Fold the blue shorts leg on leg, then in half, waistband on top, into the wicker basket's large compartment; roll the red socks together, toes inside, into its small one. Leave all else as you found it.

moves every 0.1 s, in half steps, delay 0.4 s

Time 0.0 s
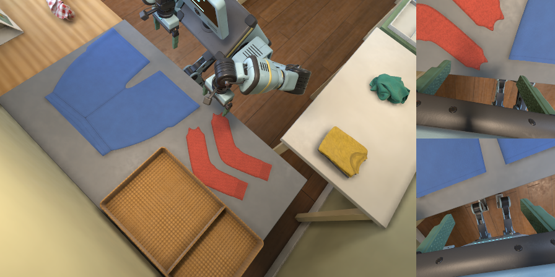C568 R480706442499600501434499575110e445687500 L533715370500600500433499575110e607681384

hold
R500502500 L500502500
Re499494503 Le502496499
Re498490505 Le504490498
Re496488504 Le504484498
Re494488505 L500502500e504482498
R499502498e495484507 Le505478497
Re493482508 Le505474497
Re493480508 Le505470497
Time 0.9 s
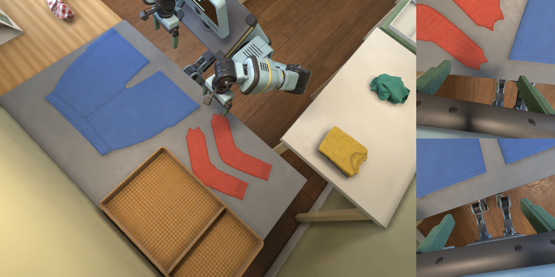C568 R480706442499600501434499575110e445686500 L533715370500600501434499575110e607679384

Re493480508 Le504470496
Re493478508 Le504470496
Re495478507 Le505468497
Re495478507 Le504468498
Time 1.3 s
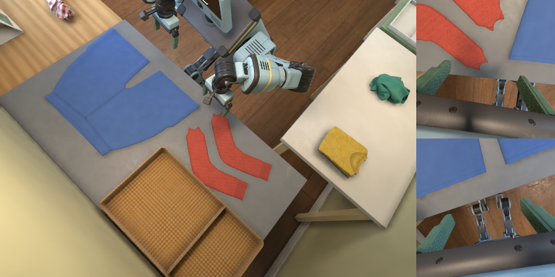C568 R480706442499600501434499575110e444682502 L533715370500600501433499575110e608674383

Re495478507 Le503470496
Re496478506 Le503470496
Re496478504 Le501470497
Re496480504 Le501472497
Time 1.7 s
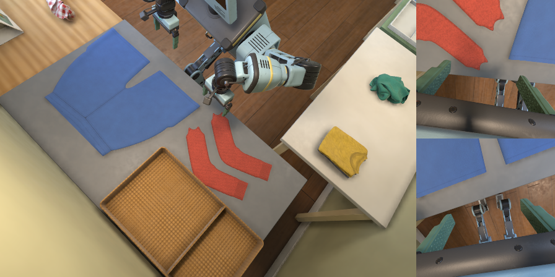C568 R480707442499600501434499575110e442677503 L533715370500600501433499575110e609667383

R498498501e496482504 L498498501e501476497
Re497484504 Le501480497
Re499488503 Le501484497
hold
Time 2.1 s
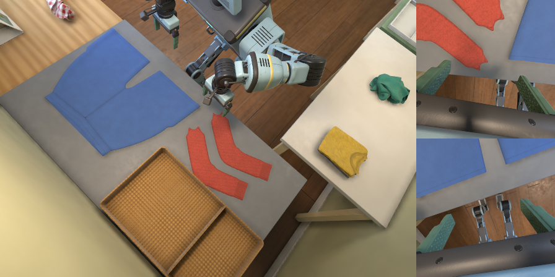C568 R480707442499600501434499575110e441672505 L533715370500600501433499575110e610660382

R500498500e500494500 L500498500e500492500
hold
L500498500
hold
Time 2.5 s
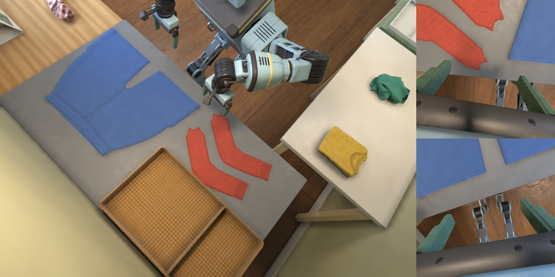C568 R480706442499600501434499575110e441669505 L533715370500600500433500575110e610657382

hold
hold
B502498499
B509493496
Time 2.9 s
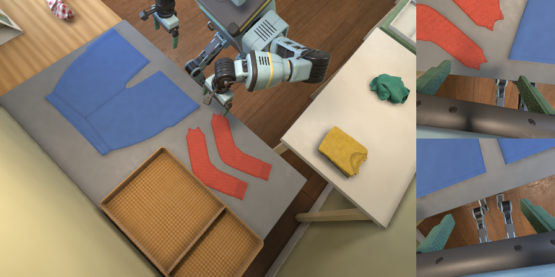C568 R480706442500600501434499575110e441669505 L533715370500600501433499575110e610656382

B519485492
B529478488
B535472484
B539468482
B541467482
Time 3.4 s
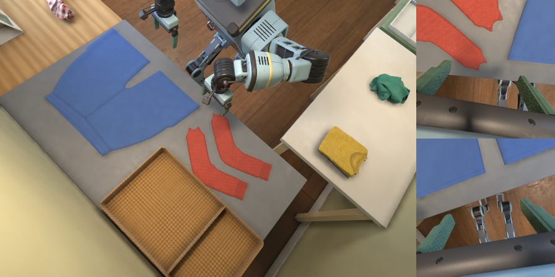C568 R477706443499600501434499575110e436669507 L530715371499600500434499575110e603656381

B539469483
B535472485
B529477487
B521484491
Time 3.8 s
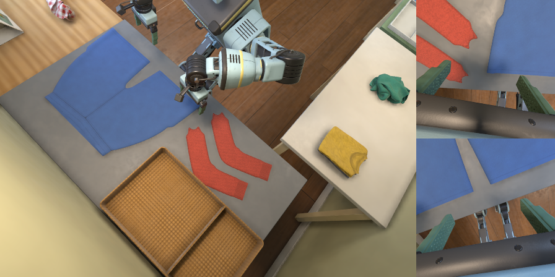C568 R453706446499600501438499579110e415669513 L502715372500600501438499578110e575656378

B511492495
hold
hold
hold
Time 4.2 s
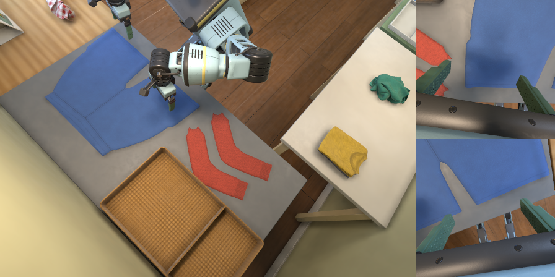C568 R431706450500600501442499581110e398669518 L477715374500600500441500581110e553656377

hold
hold
hold
R502500499
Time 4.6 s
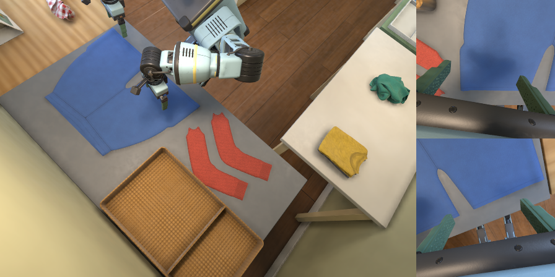C568 R430706451500600501442499581110e398669518 L475715374500600501442499581110e552656377

hold
hold
R488520517500496500492
R477540534500494500484
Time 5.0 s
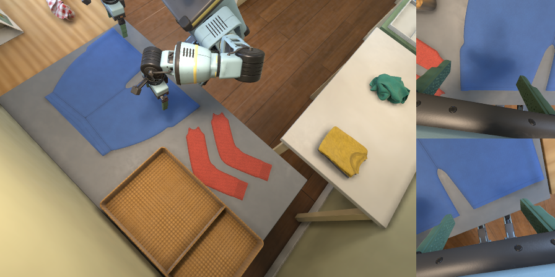C568 R430706451500600501442499581110e397669518 L475715374500600501442499581110e552656377

R472548541500494500500
R473546540500494500491
R475546539500492500500
R473546540500492500493
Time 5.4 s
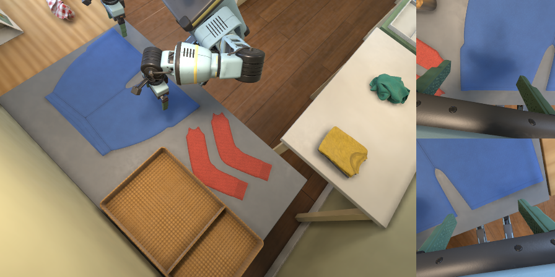C568 R427711454500600501440499580094e395672522 L475715374500600501442499581110e552656377

R473546540500494500500
R473546540500494500491e485524550
R473546540500492500500
R473544540500492500492
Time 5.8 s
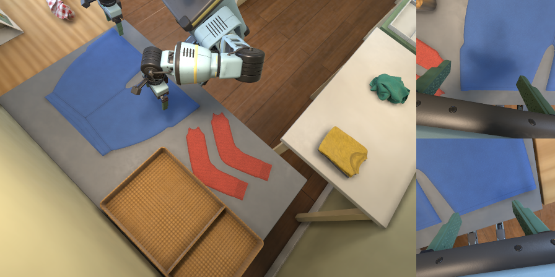C568 R421721463499600500436499577078e389679531 L475715374500600501442499581110e552656377

R473546540500494500500
R473546540500494500492
R475546539500494500500
R475546539500494500492
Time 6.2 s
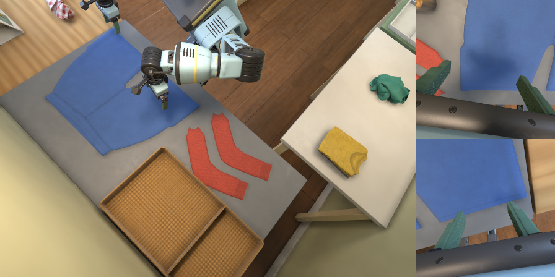C568 R416731472500600500432500573061e386685542 L475715374500600501442499581110e552656377

R473546540500492500500
R474544538500492500500
R485526523
hold
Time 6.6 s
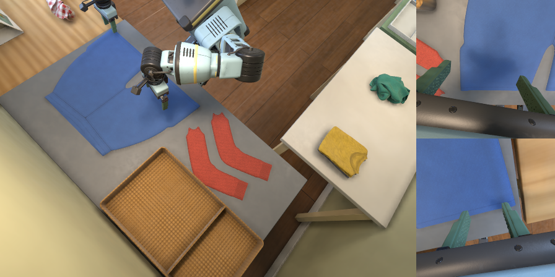C568 R410741480500600500428500570045e385693553 L475715374500600501442499581110e552656377

R500500500
hold
hold
hold
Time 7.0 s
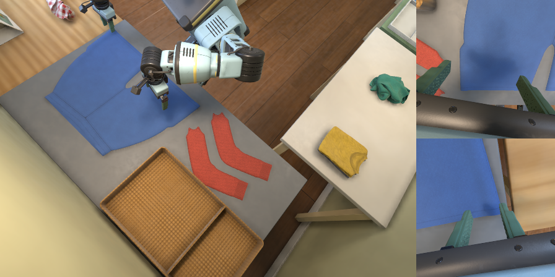C568 R406747486500600500426500567045e385696560 L475715374500600501442499581110e552656377

L503498496
L505496493499498503500
L508496489498496505500
L511494486498494505500e520502503
Re500492500 L512492483499494507500e522502504
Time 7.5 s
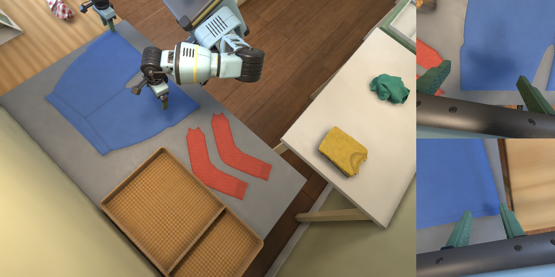C568 R406747486500600500426500567045e385696560 L475715374500600500442500581110e552656377

L514492479499494507500e529506503
L517492476498492510500e533508503
L519490475499490512500e535512502
L520490474499490512500e539514502
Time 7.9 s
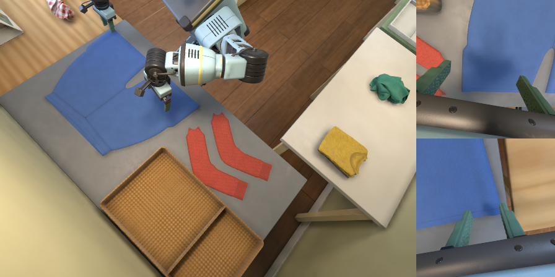C568 R406747486500600500426500567045e385696560 L477713371495600499439498579110e557657377

L521492471497490513500e539518502
L521494471498490514500e542522503
L522496473501490515500e544526502
L522496473501490515500e543532501
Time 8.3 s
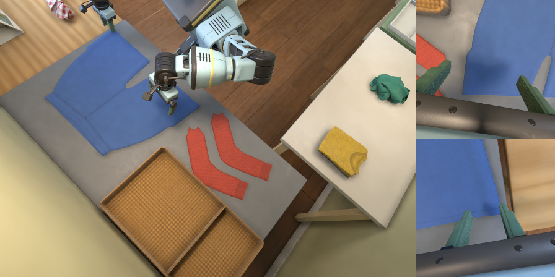C568 R406747486500600500426500567045e385695560 L481711365487599498434493575110e565659378

L521498471501490515500e541536502
L518502473502490517500e540542500
L515506477501490520500e538546499
L512508478503492519500e535550498
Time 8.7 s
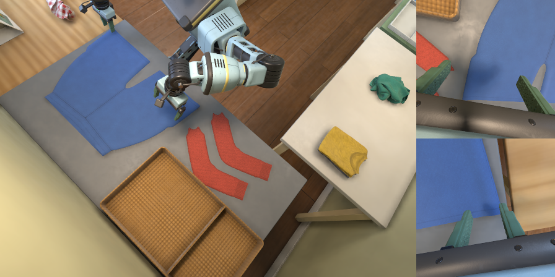C568 R406747486500600500426500567045e385695560 L486710359476597496429485569110e574665379

L506510481505494518500e526556494
L498514483505494520500e521560492
L489516488504496521500e513560491
L482516491505498518500e505562488
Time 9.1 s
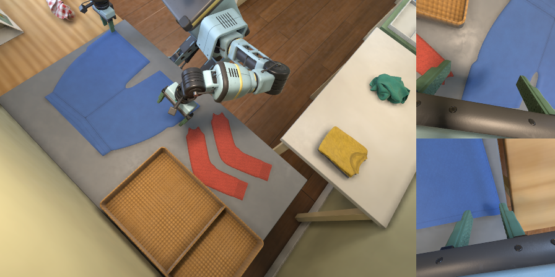C568 R406747486500600500426500567045e385695560 L490711354463593496427474564110e582676379

L474514497505500518500e495562485
L465512502505502518500e486562482
L455510509505504518500e479558481
Re498500501 L446510514505506518500e469556480
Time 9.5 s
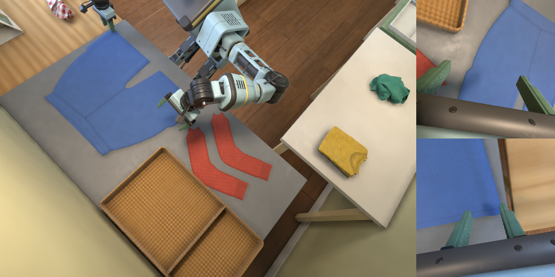C568 R406747486500600500426500567045e385696560 L488714351450586498430461560110e585689376

L442506518503508514500e461552477
L436502524502510513500e452542477
L431502528501510511500e444536477
L430498533499510507500e437530478
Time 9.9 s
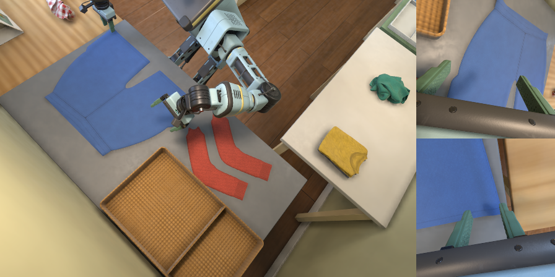C568 R406747486500600500426500567045e385695560 L479717352438579502438450561110e581702372

L427496537498510505500e431520479
L425494542496512504500e427512481
L426492544494512501500e428500483
L430488547491510500500e423490485
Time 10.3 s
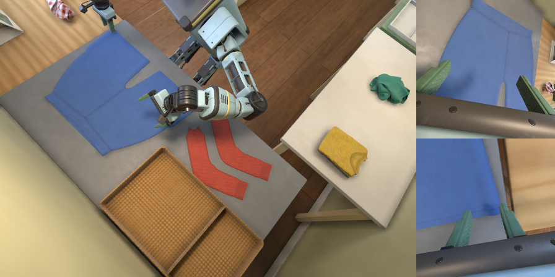C568 R406747486500600500426500567045e385696560 L464717358433574507447445565110e568711367

L432484548488510499500e425484489
L436482550487510497500e427476492
L440480550485510497500e427468497
L445478550483510497500e433462500
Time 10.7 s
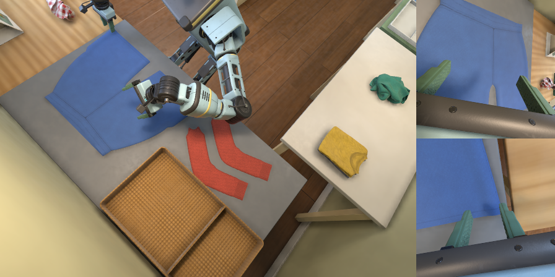C568 R406747486500600500426500567045e385696560 L448715367433574510453448571110e552711363

L448476549481508498500e435458504
L453476544479506497500e438460507
L458476541479504497500e446454509
L464476539479504497500e450452512
